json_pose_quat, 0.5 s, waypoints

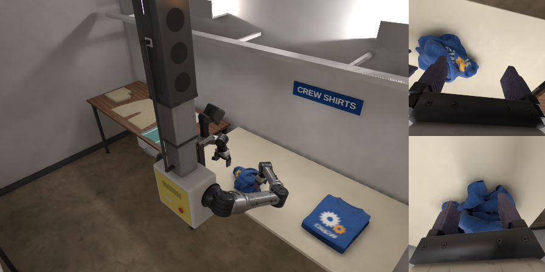R 590 -49 76, -1 17 -98, -100 0 1, 68. L 466 186 227, 0 0 -100, 0 100 0, 94. Base. Camera -673 -966 1529, 54 63 -55, 73 -68 -7
{"right": {"position": [0.590, -0.049, 0.076], "rotation": [0.060, -0.704, 0.705, 0.064], "gripper": 0.068}, "left": {"position": [0.466, 0.186, 0.227], "rotation": [0.000, 0.000, 1.000, 0.000], "gripper": 0.094}, "base": [0.000, 0.000, 0.000]}

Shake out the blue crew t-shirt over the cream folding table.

{"right": {"position": [0.590, -0.044, 0.014], "rotation": [0.061, -0.704, 0.705, 0.063], "gripper": 0.060}, "left": {"position": [0.466, 0.187, 0.227]}}
